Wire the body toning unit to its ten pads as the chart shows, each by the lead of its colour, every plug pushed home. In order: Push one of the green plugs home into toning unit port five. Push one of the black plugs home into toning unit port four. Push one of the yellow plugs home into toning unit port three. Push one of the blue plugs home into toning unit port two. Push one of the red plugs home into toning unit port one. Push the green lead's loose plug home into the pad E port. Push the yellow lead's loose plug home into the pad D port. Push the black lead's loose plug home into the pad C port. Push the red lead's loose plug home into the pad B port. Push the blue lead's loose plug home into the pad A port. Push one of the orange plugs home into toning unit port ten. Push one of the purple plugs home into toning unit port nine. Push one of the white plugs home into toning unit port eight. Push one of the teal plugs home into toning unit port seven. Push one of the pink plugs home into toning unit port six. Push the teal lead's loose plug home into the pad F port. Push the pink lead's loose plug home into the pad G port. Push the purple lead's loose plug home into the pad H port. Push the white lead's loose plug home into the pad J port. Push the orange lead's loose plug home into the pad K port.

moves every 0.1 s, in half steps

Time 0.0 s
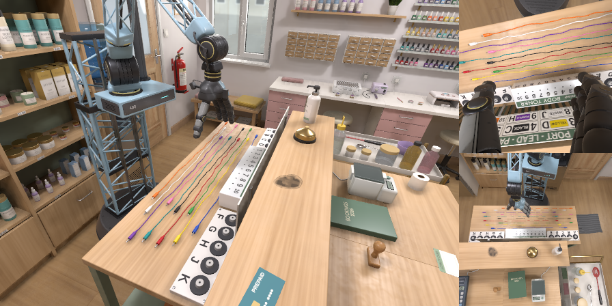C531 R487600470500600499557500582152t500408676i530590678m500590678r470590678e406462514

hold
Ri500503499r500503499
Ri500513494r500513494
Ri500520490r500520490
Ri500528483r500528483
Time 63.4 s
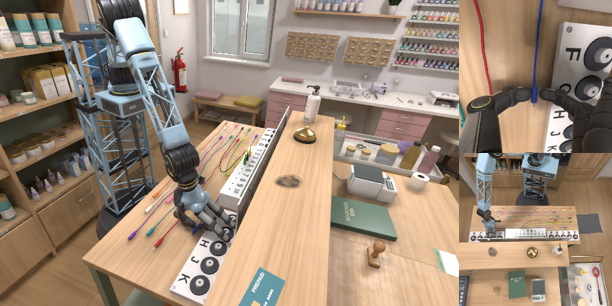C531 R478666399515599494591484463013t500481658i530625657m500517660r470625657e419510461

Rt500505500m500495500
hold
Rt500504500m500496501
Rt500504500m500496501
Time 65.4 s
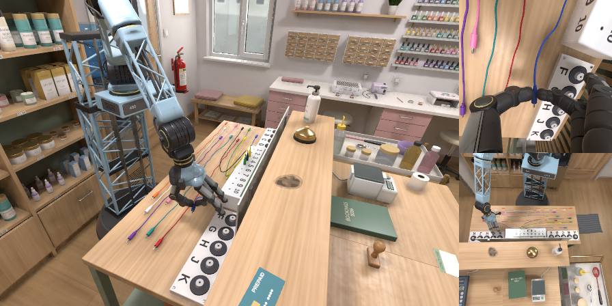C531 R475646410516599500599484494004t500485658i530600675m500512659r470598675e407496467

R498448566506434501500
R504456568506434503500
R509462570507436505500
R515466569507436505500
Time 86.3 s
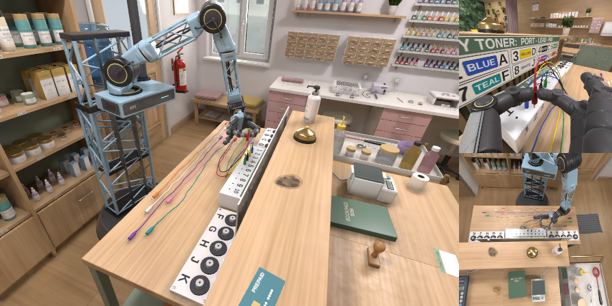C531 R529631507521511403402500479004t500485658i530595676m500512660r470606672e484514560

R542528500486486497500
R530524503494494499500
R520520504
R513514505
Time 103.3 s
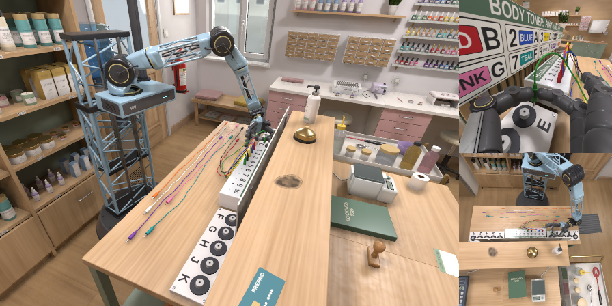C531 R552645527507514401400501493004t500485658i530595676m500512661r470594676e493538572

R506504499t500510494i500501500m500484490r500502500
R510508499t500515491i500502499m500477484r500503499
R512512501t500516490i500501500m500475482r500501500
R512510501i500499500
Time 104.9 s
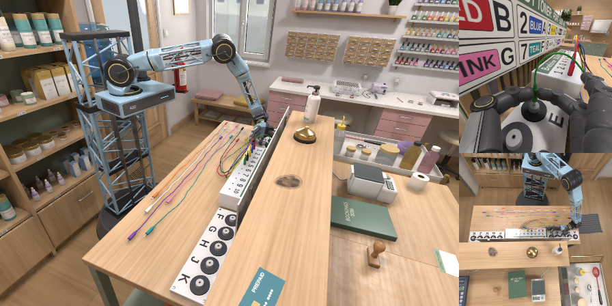C531 R558652527507514401400500493004t500485658i530595676m500512661r470595676e495546572

R499506510
R501508510
R501508506
R500510504
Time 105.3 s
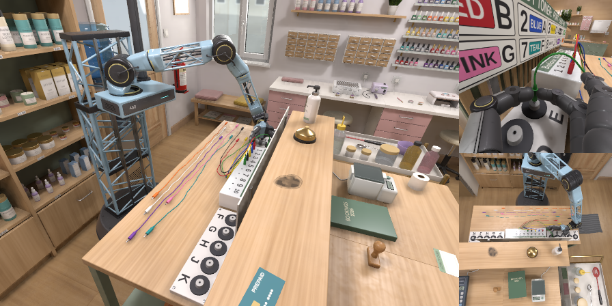C531 R558653528507513401400500493004t500485659i530595676m500512661r470595676e495547572

hold
R500506504
R500506504502500500500t500517489r500499500
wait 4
R498510502
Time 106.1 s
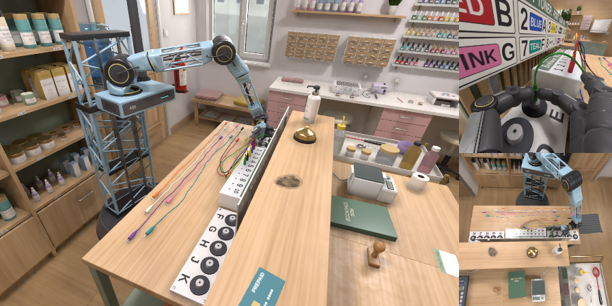C531 R558654528507513401400500493003t500485659i530595676m500512661r470594676e495548572

R498514502
R498518504
R500520504
R500520502
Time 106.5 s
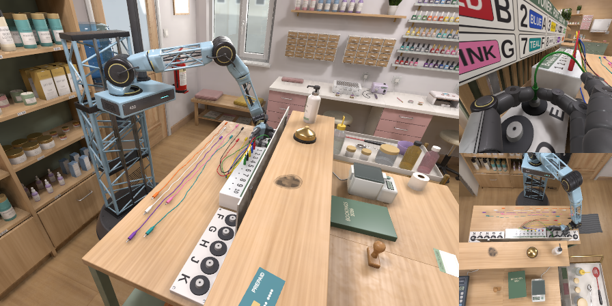C531 R558655528507513401400500493004t500485659i530595676m500512661r470594676e496550573

R500518502
R500516502
R500516502
hold
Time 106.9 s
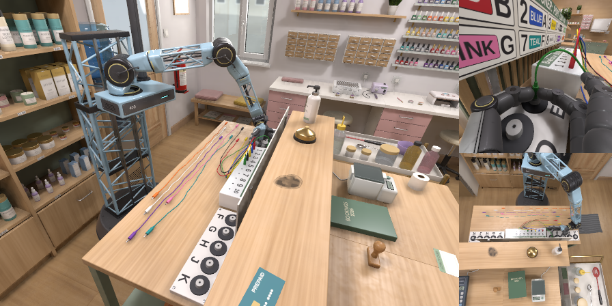C531 R558656528507514401400500493004t500486659i530595676m500513662r470594676e496551573

hold
hold
R500506502t500515490i500503499m500475483r500503498
R500500502t500507494i500513493m500487490r500515492
R500498502t500497498i500521488m500501497r500523486
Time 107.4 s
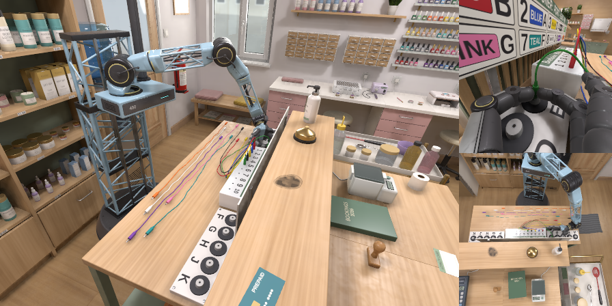C531 R558657528507514401400500493004t500486659i530599674m500512662r470599674e496550573

Rt500494499i500525483m500506498r500520487
Rt500493500i500518487m500507499r500514490
Rt500495501r500509494
Rm500502500r500506496
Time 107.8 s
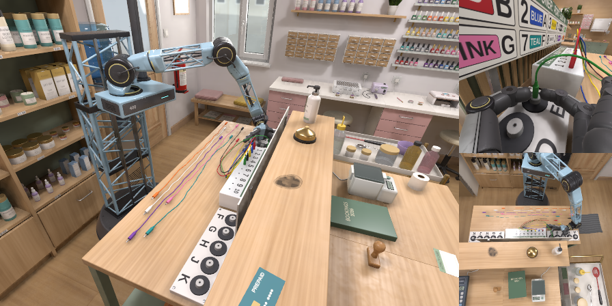C531 R558656528507514401400500493016t500480658i530623658m500519660r470621660e496550573

Rr500504497
hold
R498500500
R499494508
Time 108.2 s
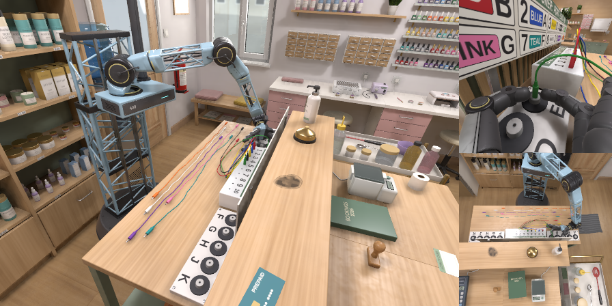C531 R558656529507514401400500493017t500479658i530624657m500519660r470625657e496550573

R498488520t500501500
R495478533502502500500
R492468543504502500500
R481442552516506500500e484430496
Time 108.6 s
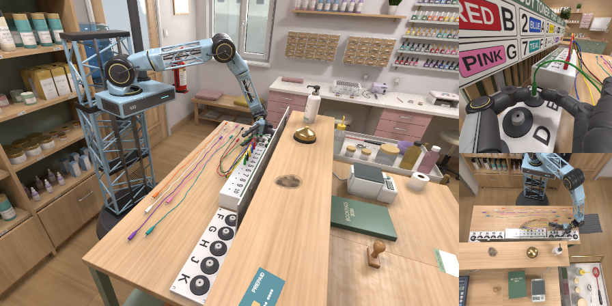C531 R557651536506516402400500493016t500479658i530624657m500519660r470625657e495546576

R469422559528510501500t500501500e472394481
R467424551538512500500m500499500e466384461
R468448543546516498500t500503498i500497503m500495498r500498502e465398445
R473472533552518497500t500501500i500500499m500499500r500499500e467414431
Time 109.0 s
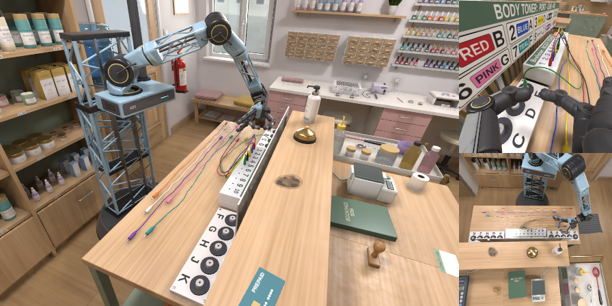C531 R550639547499543410400502502012t500481657i530624658m500516659r470624658e488525569

R476484526554518495500t500502499i500499501m500497499r500499501e467424423
R476492524554516495500t500499501i500502498m500501502r500502498
R480500522554516495500m500501501r500504496
R480506520556516493500r500503497
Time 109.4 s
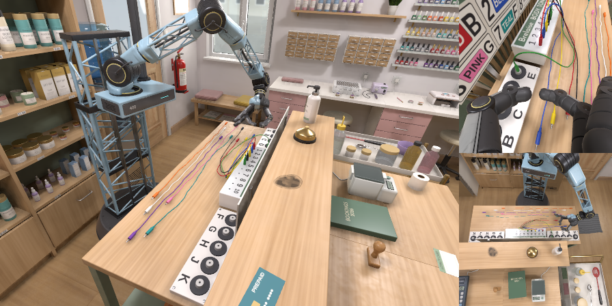C531 R545638552493570429401503512012t500481658i530622659m500517660r470623659e482511554

R480508518556516493500r500503497
R480510518556516493500r500504496
R480516518556516495500
R478522520556516493500
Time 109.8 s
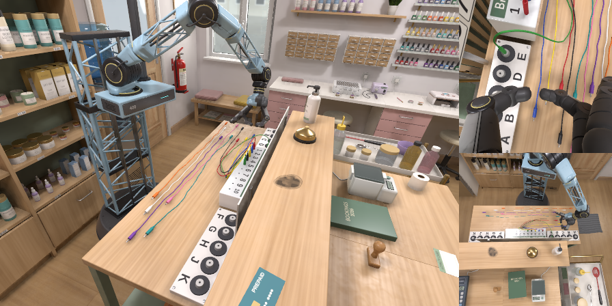C531 R540642558491593464403500525013t500480658i530623659m500517660r470622659e474503536

R474528523556516493500
R471536529550516493500
R471546531544514494500r500503498
R475548529532510495500e492526434
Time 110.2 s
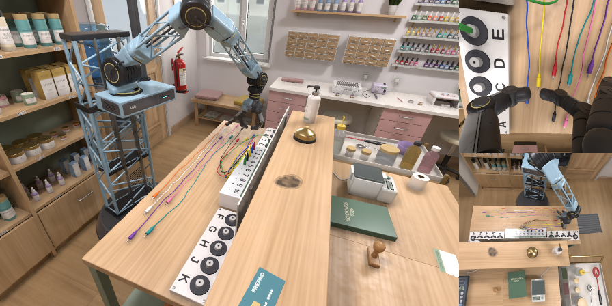C531 R535650565494600496406496534013t500480658i530623659m500517660r470623658e469504519

R480542520520506496500e498524460
R487528511e502516482
R494512505
hold
